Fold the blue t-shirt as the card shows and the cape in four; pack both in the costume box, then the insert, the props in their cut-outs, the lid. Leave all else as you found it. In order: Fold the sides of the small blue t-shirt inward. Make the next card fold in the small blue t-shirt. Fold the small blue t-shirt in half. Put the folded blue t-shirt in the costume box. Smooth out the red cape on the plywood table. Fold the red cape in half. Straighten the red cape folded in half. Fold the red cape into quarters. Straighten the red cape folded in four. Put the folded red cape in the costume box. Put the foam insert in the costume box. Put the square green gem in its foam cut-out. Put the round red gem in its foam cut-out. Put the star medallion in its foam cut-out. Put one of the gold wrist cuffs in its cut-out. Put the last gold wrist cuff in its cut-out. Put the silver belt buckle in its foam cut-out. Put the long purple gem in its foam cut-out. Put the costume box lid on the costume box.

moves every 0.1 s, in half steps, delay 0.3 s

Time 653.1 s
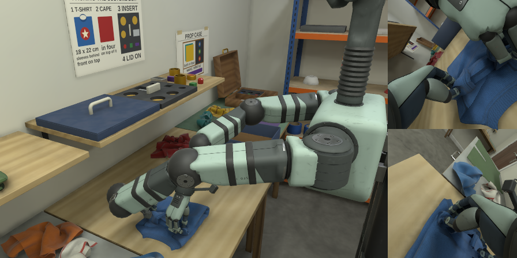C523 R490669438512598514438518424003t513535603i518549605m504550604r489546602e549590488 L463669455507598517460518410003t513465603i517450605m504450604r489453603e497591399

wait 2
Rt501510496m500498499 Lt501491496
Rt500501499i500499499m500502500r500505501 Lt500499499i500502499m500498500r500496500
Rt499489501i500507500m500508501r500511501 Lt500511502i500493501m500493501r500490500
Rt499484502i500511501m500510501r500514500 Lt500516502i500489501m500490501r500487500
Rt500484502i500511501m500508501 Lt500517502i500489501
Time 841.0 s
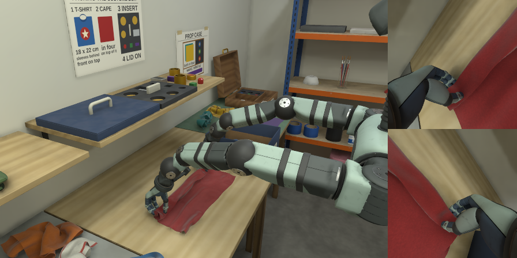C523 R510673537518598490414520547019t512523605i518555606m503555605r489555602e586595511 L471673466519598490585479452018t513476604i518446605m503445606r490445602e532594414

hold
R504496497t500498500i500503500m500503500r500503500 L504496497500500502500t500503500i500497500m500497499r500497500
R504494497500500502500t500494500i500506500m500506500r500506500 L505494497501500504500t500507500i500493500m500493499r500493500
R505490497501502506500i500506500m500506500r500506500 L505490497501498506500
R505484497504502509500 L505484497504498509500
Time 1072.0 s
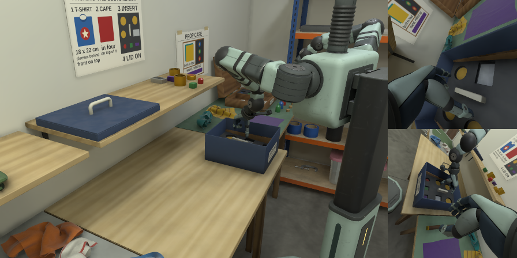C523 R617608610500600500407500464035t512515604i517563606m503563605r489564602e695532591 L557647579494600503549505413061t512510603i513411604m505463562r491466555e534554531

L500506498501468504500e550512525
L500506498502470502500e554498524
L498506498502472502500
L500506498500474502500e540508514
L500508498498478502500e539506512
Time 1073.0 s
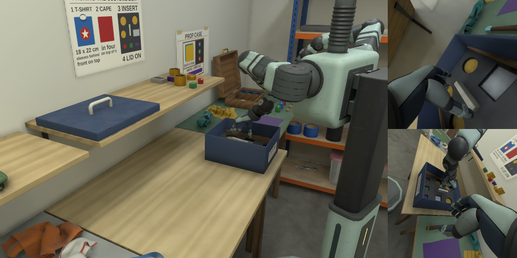C523 R617608610500600500407500464035t512515604i517563606m503563605r489564602e695532591 L556651580489599499586509449061t512510603i513411604m505463562r491466555e555558541

hold
hold
hold
hold
hold
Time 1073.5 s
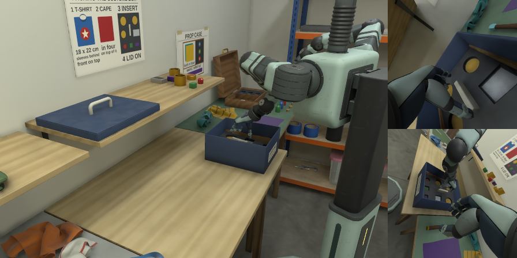C523 R617608610500600500407500464035t512515604i517563606m503563605r489564602e695532591 L556652580489599499587509452061t512510603i513411604m505463562r491466555e555559541

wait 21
L499502496
L499504494
L498506492
L496506491
L496508491
L496508493
L497508495
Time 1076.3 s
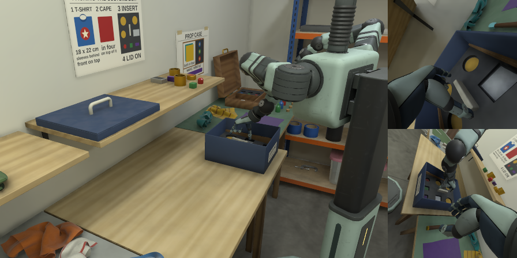C523 R617608610500600500407500464035t512515604i517563606m503563605r489564602e695532591 L556653579489599499587509452061t512510603i513411604m505463562r491466555e555560541

L497510496
L499510496
L499510496
L499510496
L499510496
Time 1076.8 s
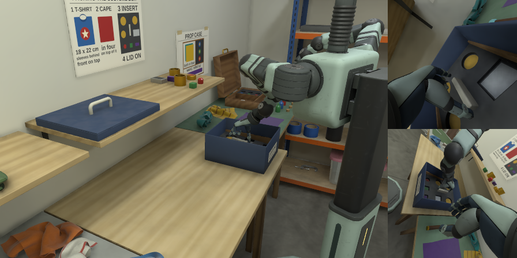C523 R617608610500600500407500464035t512515604i517563606m503563605r489564602e695532591 L555656578489599498587509452061t512510603i513411604m505463562r491466555e555562541

L497510496
L498510498
L500508498
L500504498
L498502498
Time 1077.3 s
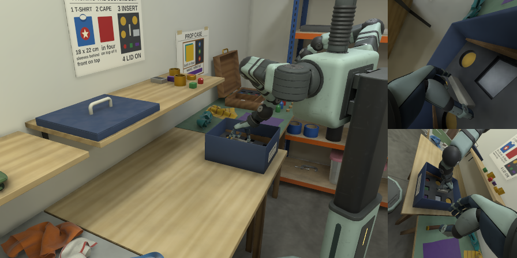C523 R617608610500600500407500464035t512515604i517563606m503563605r489564602e695532591 L555659578489599498587509452061t512511603i513411604m505463562r491466555e555564541

hold
L499500496
Lt501498501
hold
hold
Lt501497500
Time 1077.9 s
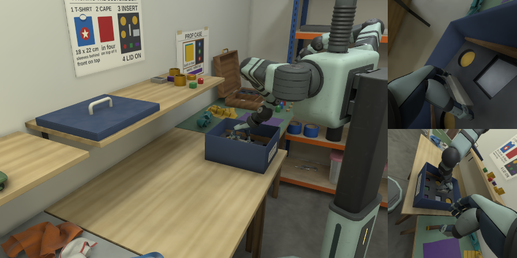C523 R617608610500600500407500464035t512515604i517563606m503563605r489564602e695532591 L555660578489599499587509452062t512512603i513411604m505463562r491466555e555565541

Li500504501
Lt500499501i500509502
Li500510502
Li500506501
Lt500485503i500504501
Lt501478504i500509502m500500498r500500498
Lt501475503i500514502m500500497
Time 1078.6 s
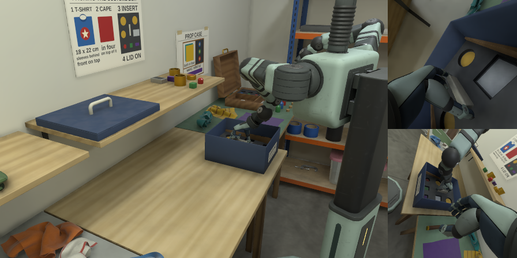C523 R617608610500600500407500464035t512515604i517563606m503563605r489564602e695532591 L555660578489599499587509452060t513513602i513418605m505463562r491466555e555565541

Lt501480502i501517502r500500497
Lm500500497
Lr500500498
Lm500500497r500500498
hold
L498498498t500482502m500500497r500500498
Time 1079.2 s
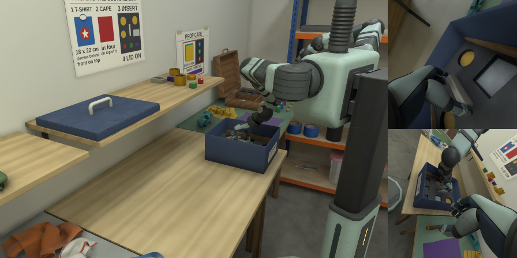C523 R617608610500600500407500464035t512515604i517563606m503563605r489564602e695532591 L555660578489599499587509452054t513506604i513417605m505463559r491466552e555565541

L498494498
L496492499502500498500i500517502m500500498r500499498
L498490498
L500486498500500498500m500499498r500499498
L502484498500500498500
L499486496
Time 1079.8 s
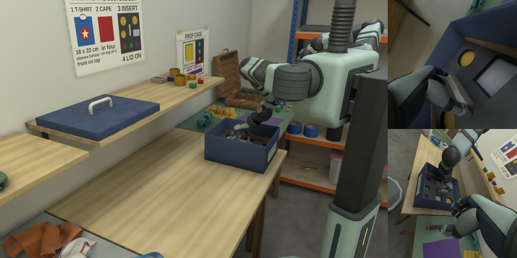C523 R617608611500600500407500464035t512515604i517563606m503563605r489564602e695532591 L554660578490599499587509452054t514506604i513417605m505463554r491466549e555565541

L499484496500500498500
L500484498499500496500r500499499
L499498496500500500500
L501502496500500500500
hold
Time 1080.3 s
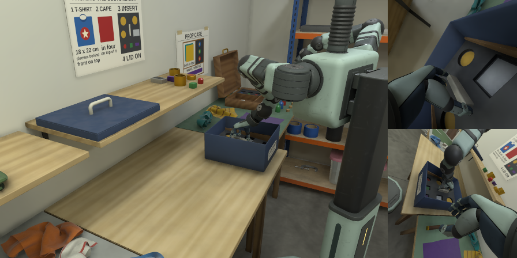C523 R617608610500600500407500464035t512515604i517563606m503563605r489564602e695532591 L554657578491600499587507452054t514506604i513417605m505462553r491465547e553562540

hold
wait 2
L500496498
L500498498
L501500496500500500500
L501502496500500502500
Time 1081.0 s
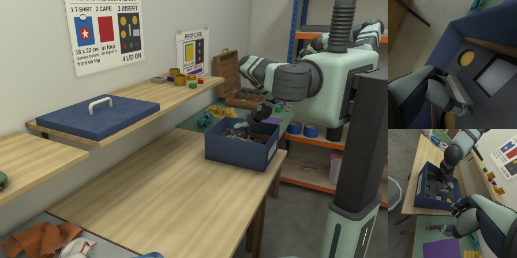C523 R617608610500600500407500464035t512515604i517563606m503563605r489564602e695532591 L555658578491600499587507452054t514506604i513417605m505462553r491464546e554563540

L501502496
L501504496500500502500t499487502i500513502
Lt500496501i500504501
Lt501500500i500499500
Lt500501500
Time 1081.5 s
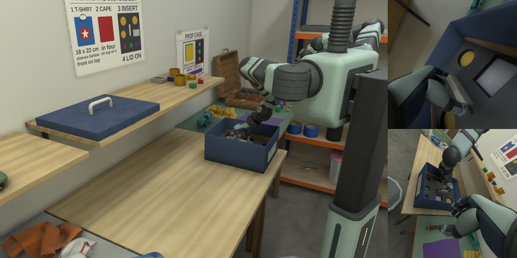C523 R617608610500600500407500464035t512515604i517563606m503563605r489564602e695532591 L555660578490599499587508452054t514506604i513417605m505462553r491464546e555564541

hold
Li500500501
Lt500502500i500499500
Lt500504499i500496499m500501503r500501503
Lt500503499m500500505r500501504
Lm500500506r500501504
Lt500499500i501500500m500500505r500501505
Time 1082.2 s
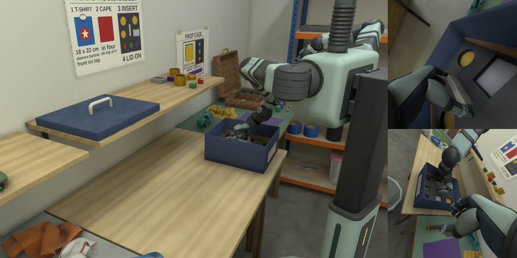C523 R617608610500600500407500464035t512515604i517563606m503563605r489564602e695532591 L555660578489599499587509452061t513511603i512412604m505462553r491464547e555565541

Lt499498501m500500504r500501505
Li500501501m500501503
hold
Li500501500r500500501
Lt500498501m500500501
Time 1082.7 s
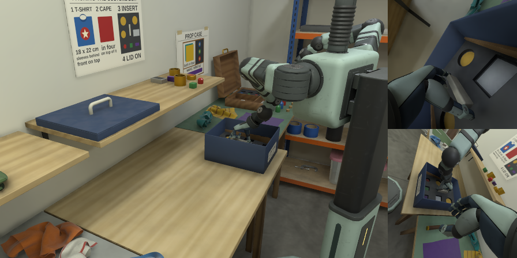C523 R617608610500600500407500464035t512515604i517563606m503563605r489564602e695532591 L555660578489599499587509452063t513512603i513410603m505463560r491466554e555565541

Li500501501
hold
Lt501498501
hold
Lt501498501
hold
Lt501497501
Lt500497501
hold
hold
Li500502500
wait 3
Li500499500
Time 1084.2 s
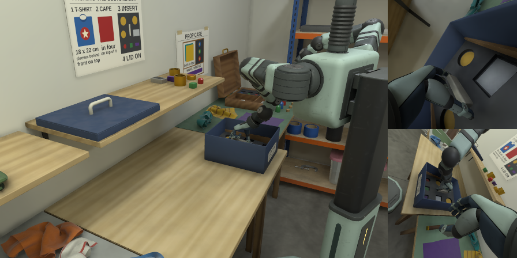C523 R617608610500600500407500464035t512515604i517563606m503563605r489564602e695532591 L555660578489599499587509452060t513511603i513412604m505464562r491466555e555565541

hold
hold
hold
hold
hold
Lt501497501
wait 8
Lt500498501
hold
hold
hold
hold
hold
Lt501496501
hold
hold
Lt501494502
hold
hold
Lt501493502
hold
hold
Lt500494502
Lt500496501i500501500
L496498499t500498500i500503500
L498496498t500499500i500504501
L498494498t500501500i500504502
L500490498t500502500i500505502
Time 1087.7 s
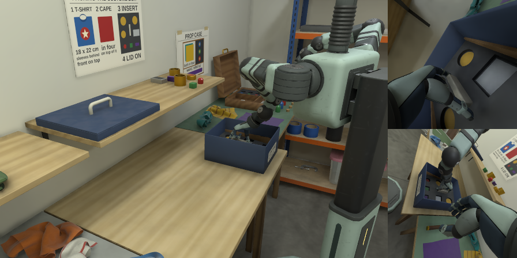C523 R617608610500600500407500464035t512515604i517563606m503563605r489564602e695532591 L555660578489599499587509452063t512512601i513411603m505464562r491466555e555564541

L502486498i500506502
L504484497t500499501i500506501
L503480495t501497502
L503478495t501496502
L504480497
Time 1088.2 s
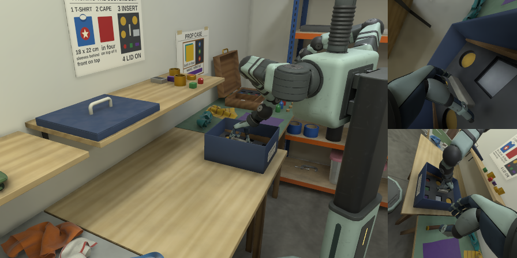C523 R617608610500600500407500464035t512515604i517563606m503563605r489564602e695532591 L555657578489599499587509452062t512515601i513416605m505464562r491466555e555562541

L504484497500504500500t500494502i500502501
L502488498500510498500t500491502i500499500
L499492496500518498500t500489501
L499494496499524496500t500489500i500498499
L501496496499528496500t500499500i500502500
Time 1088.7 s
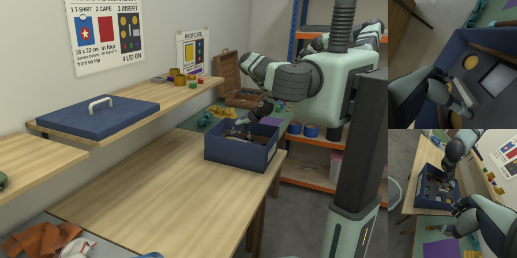C523 R617608610500600500407500464035t512515604i517563606m503563605r489564602e695532591 L556653578489599499586509450054t513508604i513420606m505464562r491466555e554558540

L501496496499530496500t500496501i500510501m500500498r500500499
L501496496499532496500t500499500i500502500m500499500r501500500
L501496496499532494500i500503499r500500501
L502496498499532494500i500501499m500500501r500500501
L502498498499530496500t500499500i500503500
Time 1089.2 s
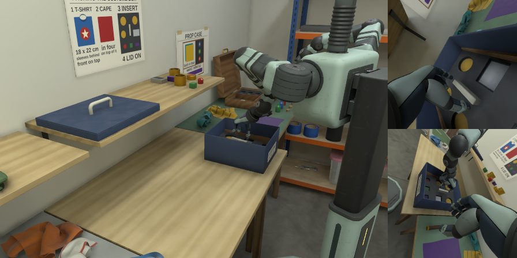C523 R617608610500600500407500464035t512515604i517563606m503563605r489564602e695532591 L556652578492600500571506430041t513498605i513424606m505464562r491466555e546553538

L499498496499530496500i500503500e461490479
L501498496499532494500t500493500i500508500m500500498r500500498
L501498496499532494500t500500499i499500500m499500500r500500499
L501498496499530494500t500501500i500501500m500500501
L502498498499530496500t499496500i500507500m500500499
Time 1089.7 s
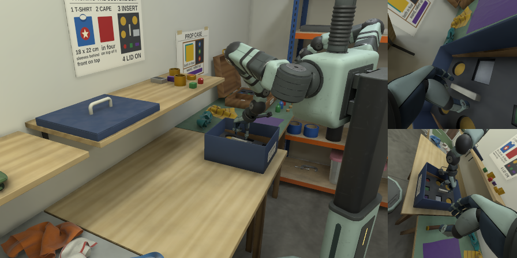C523 R617608610500600500407500464035t512515604i517563606m503563605r489564602e695532591 L556651578497600500548502412038t513496605i513427605m505463562r492466556e537548532

L504498497500532500500t499498500i500503500m501500500r500500501
L504498497498534502500t500495500i500505500
L504500497499534504500t500494500i500504500m500500501
L505502497499532504500t500499500i500501500
L505502497497532505500t500495499i500507499m500500499r500500499
